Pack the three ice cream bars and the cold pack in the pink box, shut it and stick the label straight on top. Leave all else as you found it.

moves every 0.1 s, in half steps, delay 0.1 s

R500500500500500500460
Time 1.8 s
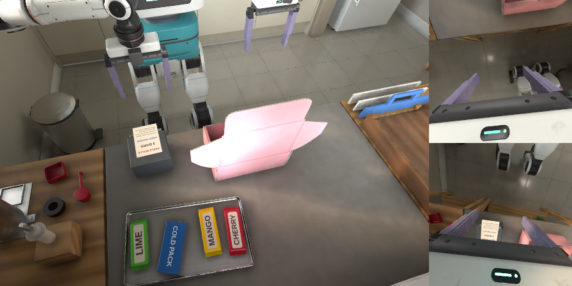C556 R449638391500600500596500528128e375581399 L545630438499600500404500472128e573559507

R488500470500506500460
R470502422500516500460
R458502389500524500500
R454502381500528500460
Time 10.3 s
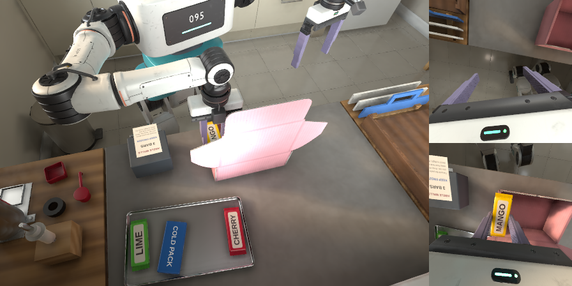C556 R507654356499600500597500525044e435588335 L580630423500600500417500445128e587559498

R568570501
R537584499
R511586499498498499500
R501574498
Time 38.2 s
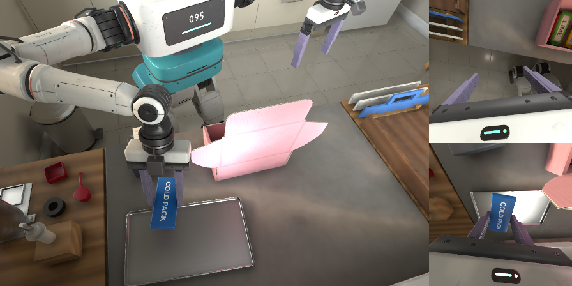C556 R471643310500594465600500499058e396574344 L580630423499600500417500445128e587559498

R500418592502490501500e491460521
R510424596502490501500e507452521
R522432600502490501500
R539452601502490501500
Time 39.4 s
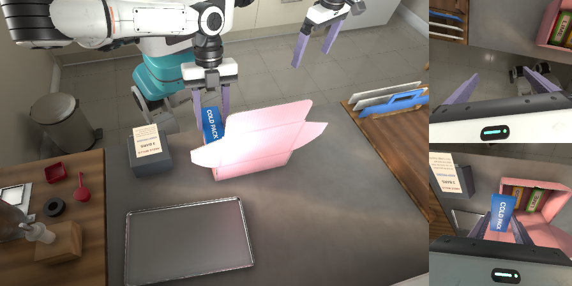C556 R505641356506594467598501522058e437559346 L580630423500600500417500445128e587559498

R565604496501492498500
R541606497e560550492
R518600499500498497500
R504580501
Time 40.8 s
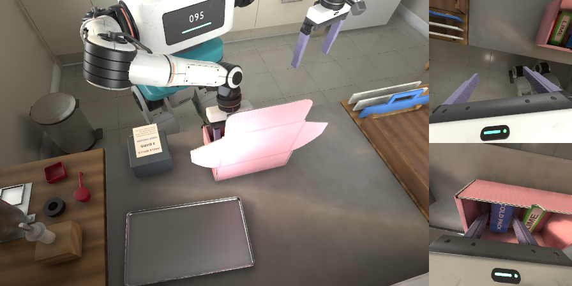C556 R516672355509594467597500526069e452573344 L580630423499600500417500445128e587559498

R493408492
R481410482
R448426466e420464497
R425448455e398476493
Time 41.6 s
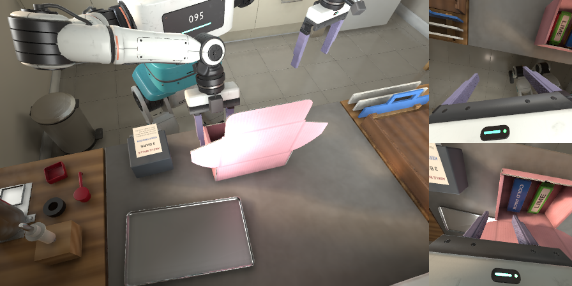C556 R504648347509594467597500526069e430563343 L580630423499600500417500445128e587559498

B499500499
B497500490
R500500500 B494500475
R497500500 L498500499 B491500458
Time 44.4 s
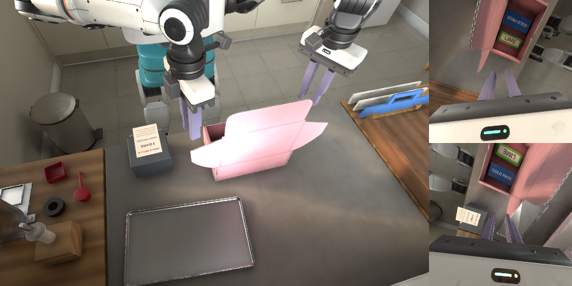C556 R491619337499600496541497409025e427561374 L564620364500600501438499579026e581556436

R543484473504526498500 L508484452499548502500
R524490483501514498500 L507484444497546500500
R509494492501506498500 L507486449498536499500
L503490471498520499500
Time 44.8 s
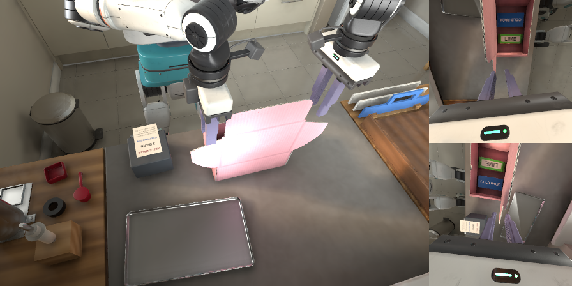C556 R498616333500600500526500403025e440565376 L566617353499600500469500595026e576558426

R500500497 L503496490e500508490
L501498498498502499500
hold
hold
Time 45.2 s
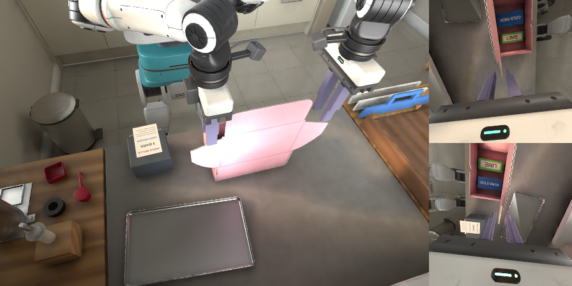C556 R498616333500600501526501403025e440566376 L566616351500600500475500597026e576559425

hold
R500532500 L500534500
R498564499 L497564500
R497570497 L498570499
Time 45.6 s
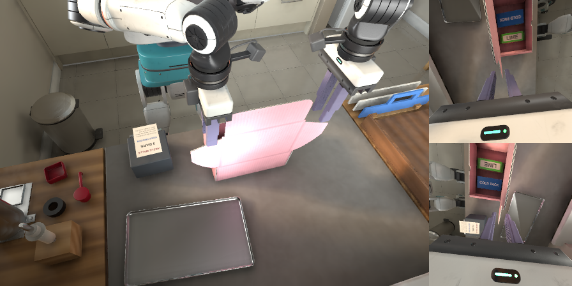C556 R498620333500600500526500403025e437567374 L566621351500600500475500597026e577561425

R498556499500500500474 L500556500500498500474
R500532503 L499532502
L500510500
hold
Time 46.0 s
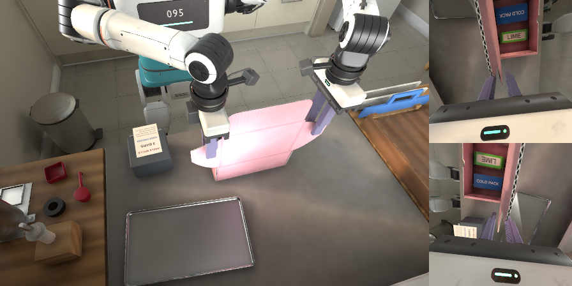C556 R498631332500600500526500403020e434569372 L566630351500600500474500596026e579564425

hold
hold
R500498500500502500500 L500500500500498500500
R499498504500520500500 L498500506500480500500
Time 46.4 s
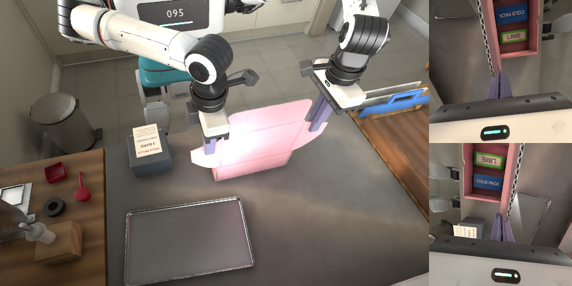C556 R498631333500600500526500403002e434569372 L566630351500600500474500596002e579564425

R498498512500542500500 L494500511500458500500
R499498517500560500500 L490500515497440500500
R501498521500570500500e492478509 L489500517497430500500
R504498524500576500500 L485500516500426500500
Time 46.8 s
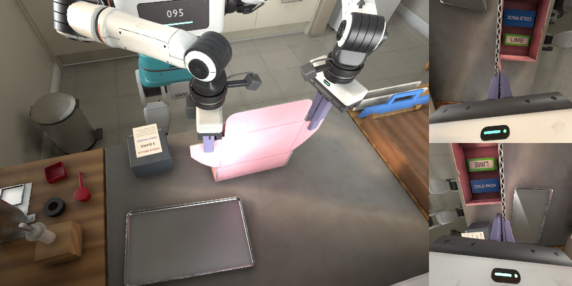C556 R498631335500600500492500400002e432566372 L565630353500600500443500582002e580561428

R508498522500578500500 L483500515500422500500
R512500520500580500500 L480500512500420500500e497488507
R515500520503580500500 L480500509500420500500e502498501
R516498518503576500500 L478498505500424500500e497496500
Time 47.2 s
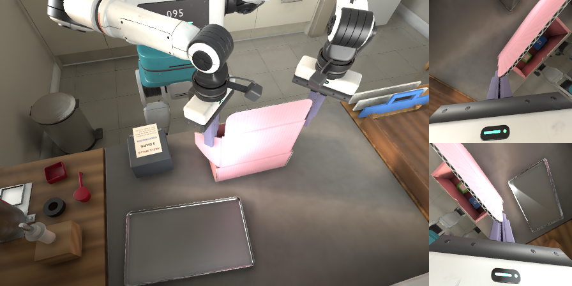C556 R499631340500600499438499422002e433562375 L561630356500600500407500537002e579559429

R517498514500574500500 L479500504499426502500e497498500
R516500515497568497500 L479500504494430501500e503500505
R515502517493560497500 L481502505490438500500e507494516
R508506522484546495500 L484506513480454497500e517488539
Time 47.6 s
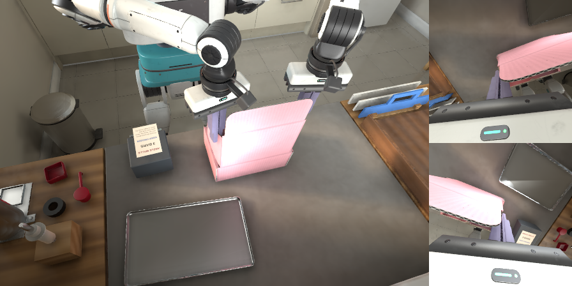C556 R503631343501600497407500464002e435559378 L556631357500600498401500484002e579558431

R501510527473530492500 L487510523471472495500
R495516532465514490500 L489516530462486493500
R492520535460506489500 L491520534458494489500
R491524537458502489500 L492524535456498488500
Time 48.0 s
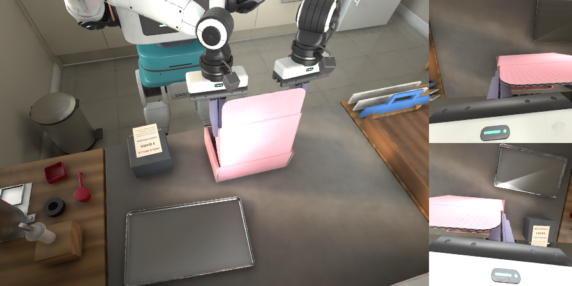C556 R503634349507596474402502482002e429545387 L554634362507597475406498466002e586557447

R490528535459502490500 L491528534459500487500
R489530530465500490500e527464565 L492530529465500490500
R492526522471500492500e528484545 L492524522471500492500
R497516513 L497514510484500495500
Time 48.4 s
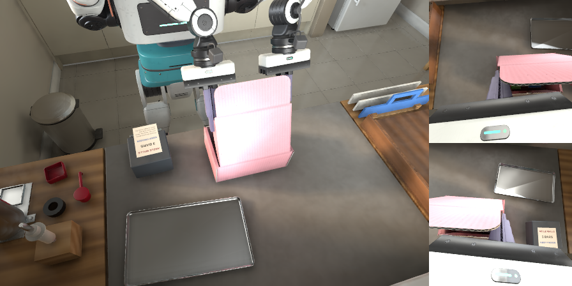C556 R501639355514583447402504481002e434537402 L552639369514584447406495467002e592562458

R501506506497502497500 L499504502496500499500
hold
hold
L500498500500500500516
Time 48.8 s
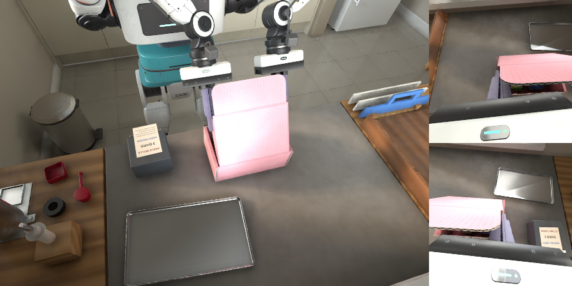C556 R501640356515581443402505481002e435537403 L551641370515581443406495468002e592563458

hold
hold
hold
L499494504
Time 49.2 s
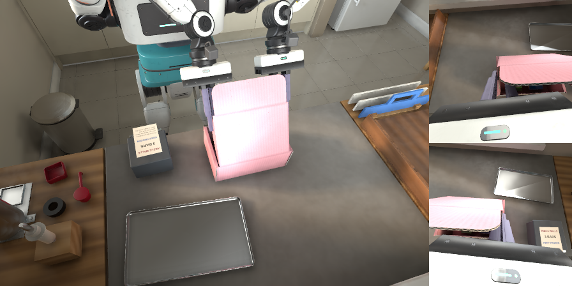C556 R501640356515581443402505481002e435537402 L551640370515581443405495468018e592563458

L495470522
L493446541500498503504
L508456538495496519500e527552581
L525480523493494538500e544612595
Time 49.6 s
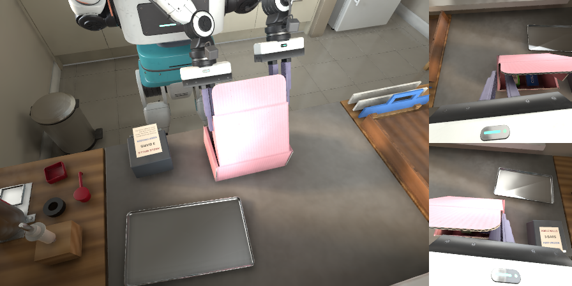C556 R501640356515581443402505481002e435537402 L551632376511581442406489466022e595567469

L532492515494494546500e543660581
L524492512495494542500e528676548
L517492508497496539500
L513492506498496537500
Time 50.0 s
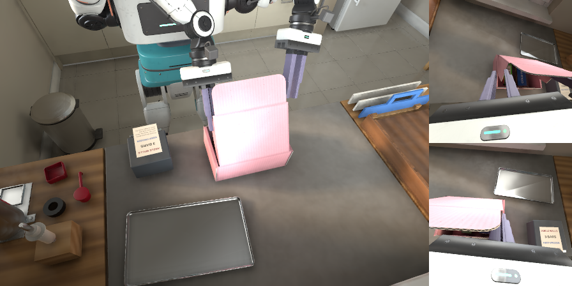C556 R501640356515581443402505481002e435536403 L556630379487577438417457465022e601605480

R500500500 L518492509500494541500
L524486512504494552500
L522480510507496565500
L518476509512496568500
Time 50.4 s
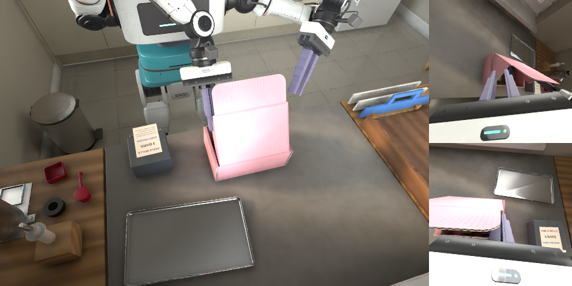C556 R501640356515581443402505481002e435536402 L560626381459567438441429462022e595631478

L511474506516498569500
L506472502520502568500
L500474500521506566500
L494476498525508564500
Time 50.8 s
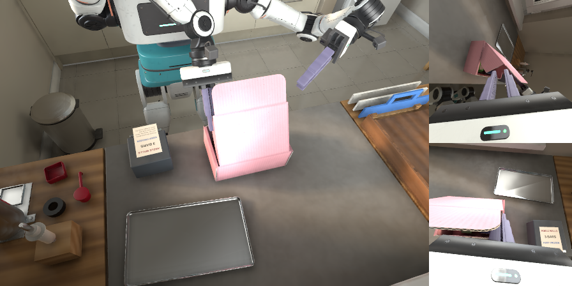C556 R501640356515581443402505481002e435536402 L562620382428545447482415451022e594635475

L485478496528512564500
L479478494531514561500e496514461
L475482493532518559500
L468486492535522556500
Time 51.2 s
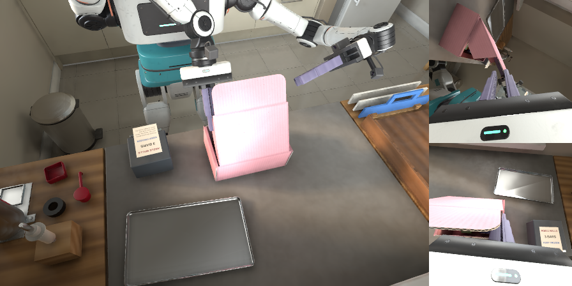C556 R501640356515581443402505481002e435537403 L558616380408516464514427433022e593638467

L460490489529522547500
L449494487516512525500
L446498487
L455500489
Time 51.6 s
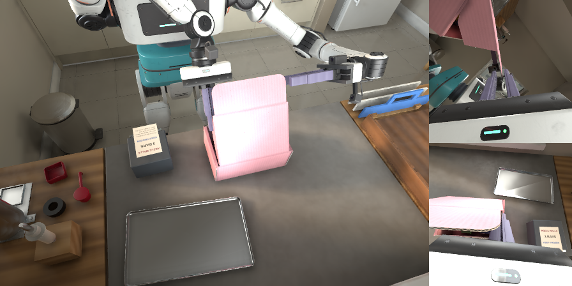C556 R501640356515581443402505481002e435537402 L547614378403500475521441422022e590642461

L471500492500498500478
hold
L498502499
hold
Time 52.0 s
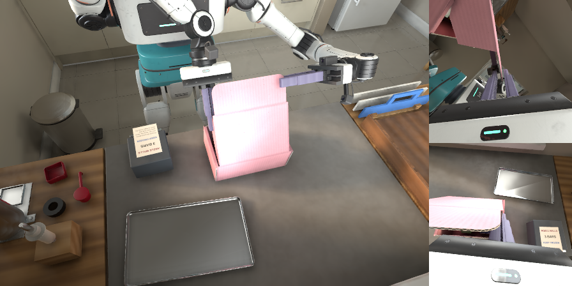C556 R501640356515581443402505481002e435537402 L544614377403500474521441422003e589643461

hold
R500500500500500500500 L500502500
R500500500500500500516
hold
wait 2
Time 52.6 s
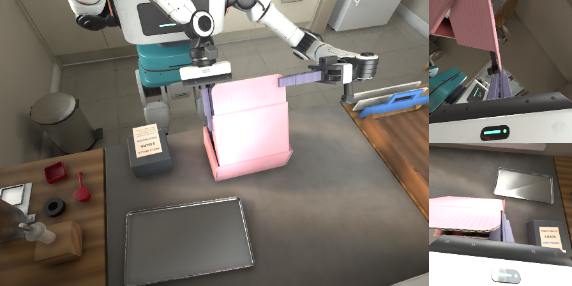C556 R501640356515581443402505481002e435537403 L544614377403500474521441422002e589643461

hold
hold
R499488507e488498496
R493460528e465490492
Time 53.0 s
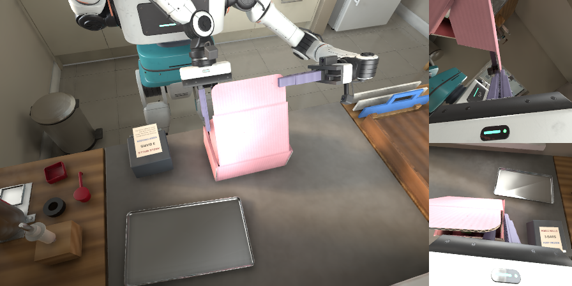C556 R501640357515581443402505481018e434536402 L544614377403500474521441422002e589643461

R475446534e444482499
R439462512e420488485
R423486490502492507500e411500470 L500504503494500498500
R442500486507472521500e428512462 L497512510477500494500
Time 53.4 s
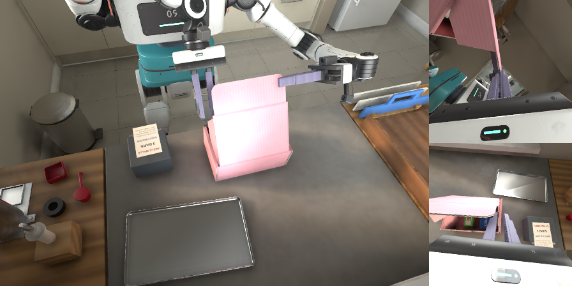C556 R492631361515581443402505480018e418534399 L543614377403500474521440422002e589644461

R466500491509454533500 L495522519458500489500
R478500492508448538500 L494532526443500485500
R484500495509454530500 L494534523443502485500
R491500498505474517500e479530460 L497522513465502492500
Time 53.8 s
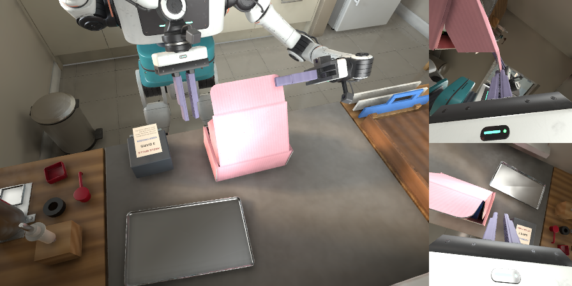C556 R484631359513587453415486450018e408539391 L542619382404500474514417446002e584650464

Re485536455 L499506504487500497500
Re488540457
R501500498502500501540e490542458 L500500500496500499500
R497500497504482511540e486546460 L499514507474500494500
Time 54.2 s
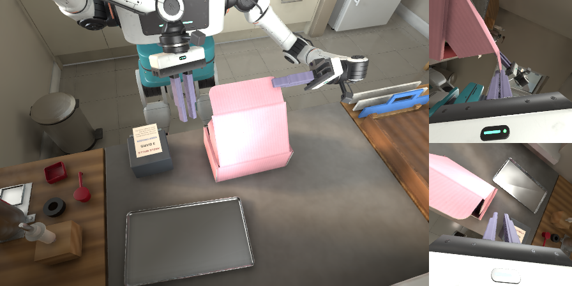C556 R484631359512589455420482443018e405547381 L542621383403500474512412454002e583651464

R491500495508458522540 L496532515446500487500
R490500497511446527540 L496544517430500482500
R493498497511442527538 L497546513427500480500
R495500496513440526500 L498548509425500481500
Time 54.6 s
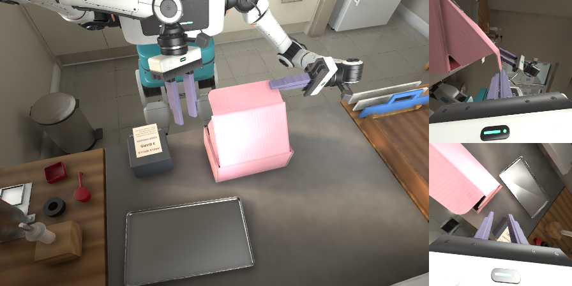C556 R482631358510593465444476421062e402554376 L541628385403500474502400492002e576659465

R500500497514440524500 L499550504425502481500e473520501
R504500501514440521500 L500548497427502480500e486510504
R510498503513440518500 L501548493427500480500e495504506
R513500503513438518500 L502542488431500480500e497502503
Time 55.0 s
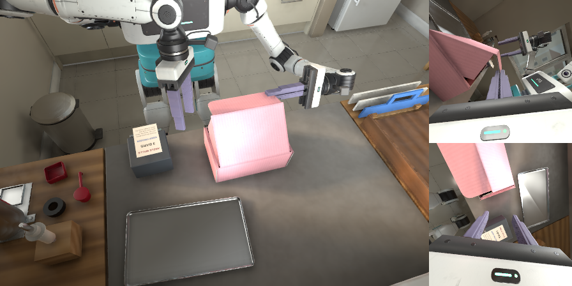C556 R482631358506597478489479403068e404559372 L541638386403500474488412545002e571663465

R517500504515440517500 L503534487439500484500e501498498
R539504509511458509500 L502522491460500489500e501498498
R566506517 L501510496484500495500
R586512523 L500502500
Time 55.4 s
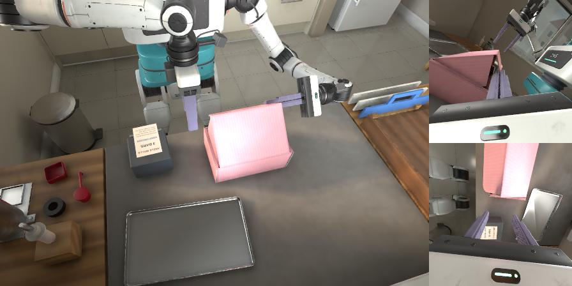C556 R489631359503599489526489404068e414563370 L542644384403499474481435574002e571662465

R595514525
R596518524
R596520524
R589520523498500499500
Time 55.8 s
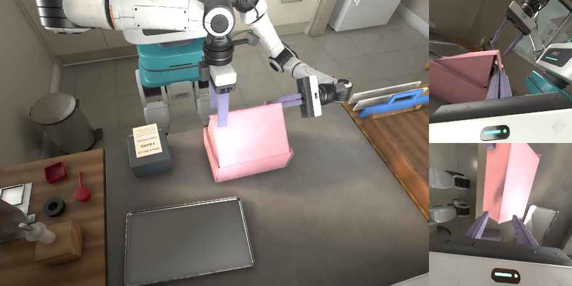C556 R509635365503599489526489404068e435566374 L542644384403499474481435574002e571662465

R576522520
R554522513
R531522507
R513516503
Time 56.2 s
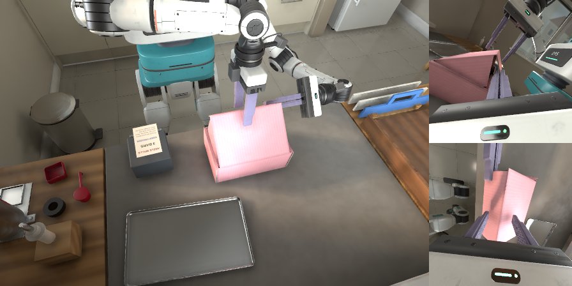C556 R524639369503599489526488404068e447570378 L542644384403499474481435574002e571662465

hold
hold
L500500500498500499510
L500500500498500499506
hold
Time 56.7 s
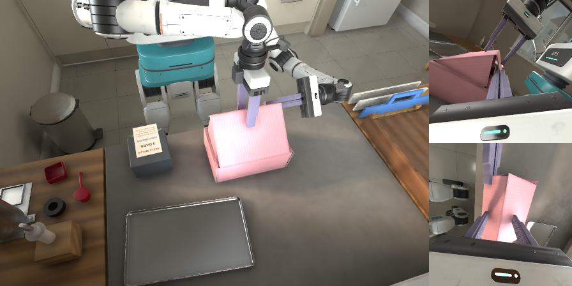C556 R525641369503599489526488404068e447571378 L542644384403500474480435574002e571662465

hold
hold
hold
L503500500
L531500507e521486506
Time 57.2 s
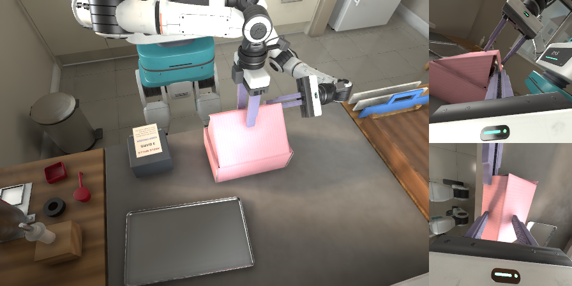C556 R525641369503599489526488404068e447571378 L542644384403500474480436574006e572662465

L566502514503500500500e544466509
L570504474515500494500e553452473
L552508419533498488500
L542510387545496482500
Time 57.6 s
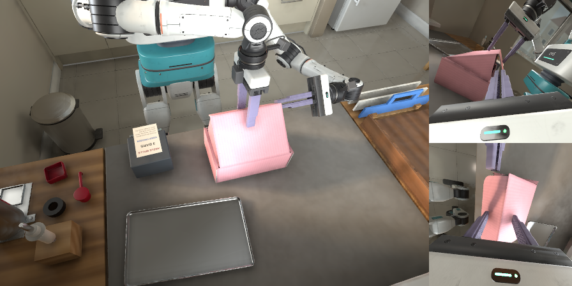C556 R525641369503599489526488404068e447571378 L553645381403504474479431569006e581653458

L538512379552492480500
L522514379556488478500
L502518379557484477500
L477532389556480475500
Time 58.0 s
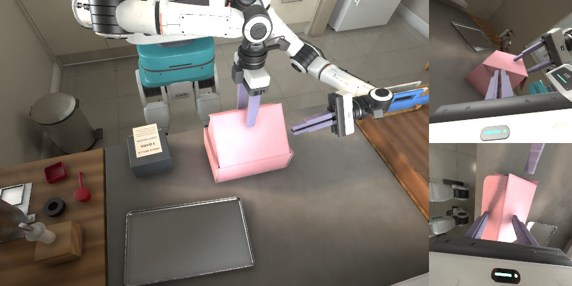C556 R525641369503599489526488404068e447571378 L560648356407527476465414536006e584638432

L450552403553478476500
L437574429550476476500
L437588454544476477500
R502508494 L451568491528484484500
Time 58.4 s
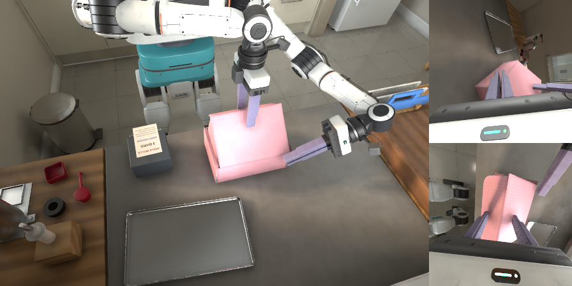C556 R525641369503599489526488404068e447571378 L550660338417552478448415495006e578635421

R504516488497500500500 L470532525512492494500
R504520485 L487508528
R504522485500500500500 L495502516
R505518484
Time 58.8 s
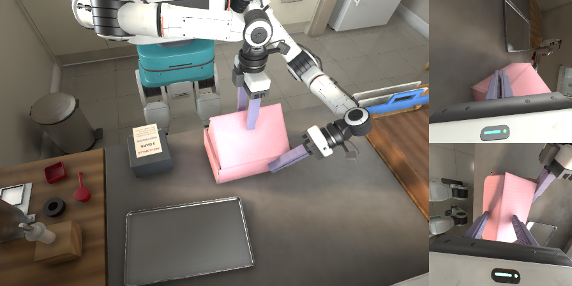C556 R525643367503599488526488404068e448573377 L544667341421558478445418484005e579640427

R504516485
R502516494494500498500
R500518500485500496500
R499520504481500495500e492478504
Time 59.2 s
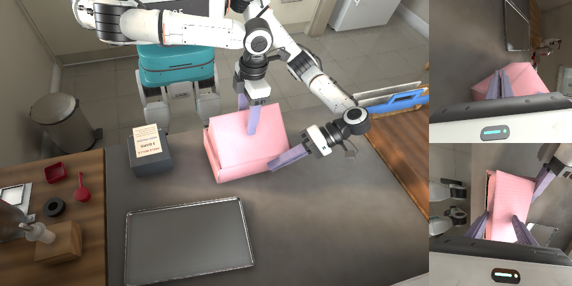C556 R525646366504599487526486404069e448573377 L544667341421558478445418484006e579640427

R499520507481500495500 L497502503500502500500
R497520510484500495500
R497518513488500496500
R498514512
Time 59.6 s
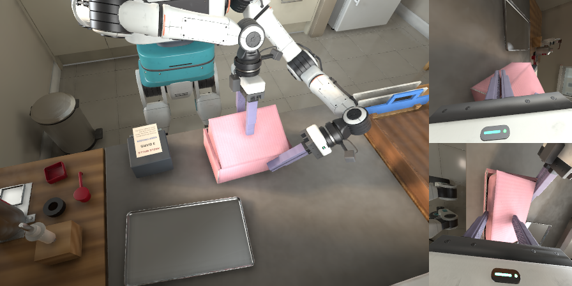C556 R525650368508596473525472407069e447569378 L544667341421558479444418485006e578640427

L498498499
hold
hold
R502496501491500498500
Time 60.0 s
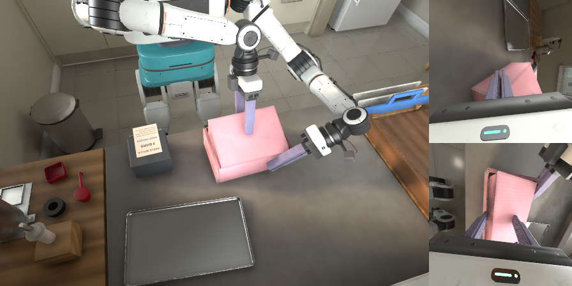C556 R525651368508596471525470408070e447569378 L544667341421558479444418485006e578640427

R500488503485500496500
R495478522498500499500
R489476542515500504500
R489498540515502504500
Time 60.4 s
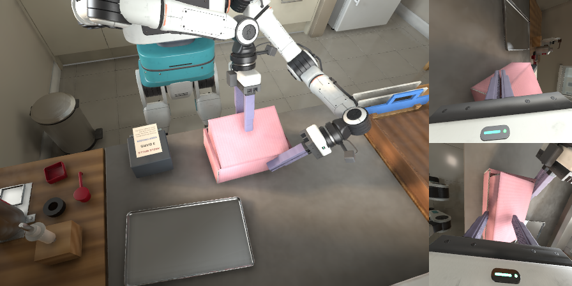C556 R524648372509595469525467409068e446566380 L544667341421557479445418485006e578640427

R494526523
R497540513502500501500
R497542510
R498538509
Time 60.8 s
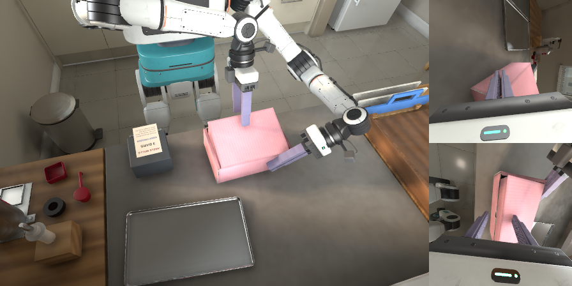C556 R523653376507596473525472407068e447568379 L544667341421558479445418485006e578640427

R499532504 L500496497498500499500
R500524503 L497470485493500497500
R499516502 L493444471485502490540
R499508502 L471450472469504478540
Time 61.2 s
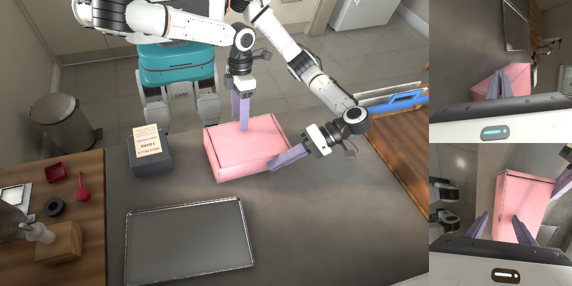C556 R522659377507596473525472407068e448570379 L543663339422558477443419488006e579638425

R497496500 L449472480454506468540
R487464497 L436486487450508463540e511522534
R471428492 L429486489451510458539
R436426484 L423486490454510455500
